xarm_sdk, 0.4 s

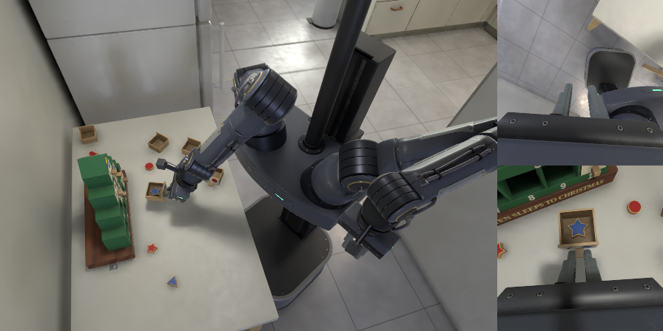R 405 -201 73, 28 -43 -86, -72 -69 11, 13. L 236 324 294, 0 0 -100, 0 -100 0, 25. Base. Camera 661 361 1012, -45 -41 -80, -73 67 7
right.set_servo_cartesian([405.4, -200.8, 72.9, 172.6, -29.8, -42.5])
right.set_gripper_position(99)
left.set_servo_cartesian([235.6, 323.8, 294.4, 180.0, -0.2, 0.2])
left.set_gripper_position(192)
base.move(0.0, 0.0, 0.0)

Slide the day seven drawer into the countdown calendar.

right.set_servo_cartesian([475.5, -135.5, 70.4, 176.7, -29.9, -25.9])
right.set_gripper_position(62)
left.set_servo_cartesian([235.5, 323.7, 294.4, 179.9, -0.2, 0.2])
